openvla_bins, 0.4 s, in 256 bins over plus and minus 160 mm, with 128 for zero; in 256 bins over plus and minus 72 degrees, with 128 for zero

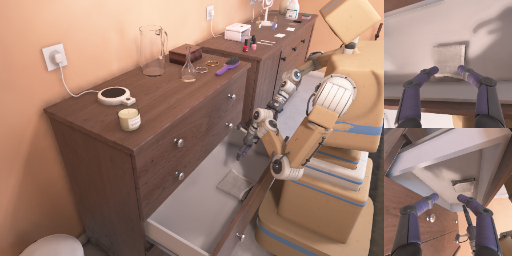R 391 -20 1501, -53 84 11, 57 45 -69, 38, tips 0 -28 146, 0 27 147. L 238 135 1321, -30 79 53, 60 -27 75, 38, tips 0 28 146, 0 -27 147. Camera 1020, 1 -84 -55

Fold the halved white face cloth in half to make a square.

128 128 128 128 128 128 78 128 128 128 128 128 128 130 127 129 131 129 126 76 128 128 128 128 128 128
